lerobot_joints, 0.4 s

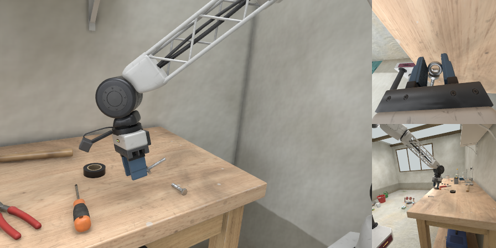R joints -53 7 27 98 4 62 145, 443 590 956, -19 -15 -97, 98 -8 -18, 30. Camera -131 893 1275, 76 -59 -28, -59 -80 8
{"j1.pos": -53.4, "j2.pos": 6.6, "j3.pos": 27.1, "j4.pos": 97.5, "j5.pos": 4.1, "j6.pos": 62.2, "j7.pos": 145.2, "grip.pos": 32}

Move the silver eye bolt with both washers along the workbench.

{"j1.pos": -54.6, "j2.pos": 3.8, "j3.pos": 30.4, "j4.pos": 99.1, "j5.pos": 11.6, "j6.pos": 41.9, "j7.pos": 145.6, "grip.pos": 0}
